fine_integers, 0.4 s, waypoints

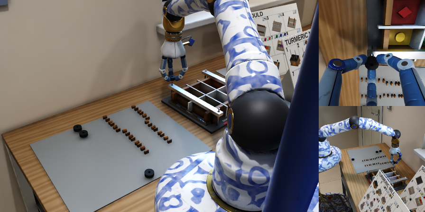R 566 -347 106, 0 -1 -100, -79 61 -1, 21, tips 0 -19 146, 16 9 146, -16 9 146. Base. Camera -131 470 662, 57 -62 -54, -73 -68 1
56572,-34745,10602,-13878,28166,-109,2118,0,-1880,14640,1641,865,14596,-1617,884,14609,0,0,0

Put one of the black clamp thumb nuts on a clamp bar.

56608,-34751,9558,-13874,28164,-128,584,0,-1093,14290,621,287,14092,-595,322,14106,-1,-1,-1
